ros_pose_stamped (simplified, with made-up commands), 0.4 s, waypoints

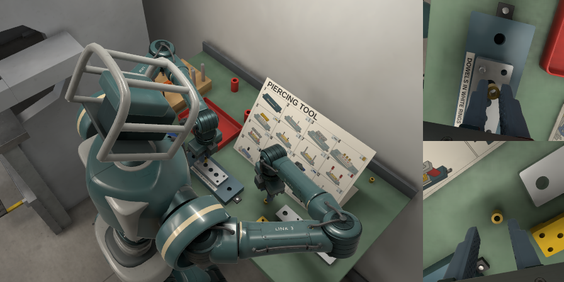R 372 -127 57, 0 0 -100, -24 -97 0, 35. L 286 99 82, -1 9 -100, 100 9 0, 15. Base. Camera -116 -526 1160, 34 49 -80, 80 -59 -2
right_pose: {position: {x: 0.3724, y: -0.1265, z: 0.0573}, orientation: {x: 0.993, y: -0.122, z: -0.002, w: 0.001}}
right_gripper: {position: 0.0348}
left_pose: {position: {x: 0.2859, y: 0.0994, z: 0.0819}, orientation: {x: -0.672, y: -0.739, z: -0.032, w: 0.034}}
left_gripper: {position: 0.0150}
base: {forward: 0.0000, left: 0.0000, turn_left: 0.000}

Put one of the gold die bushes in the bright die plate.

right_pose: {position: {x: 0.3724, y: -0.1264, z: 0.0573}, orientation: {x: 0.993, y: -0.122, z: -0.002, w: 0.001}}
left_pose: {position: {x: 0.2830, y: 0.0969, z: 0.0804}, orientation: {x: -0.669, y: -0.742, z: -0.030, w: 0.032}}
left_gripper: {position: 0.0000}
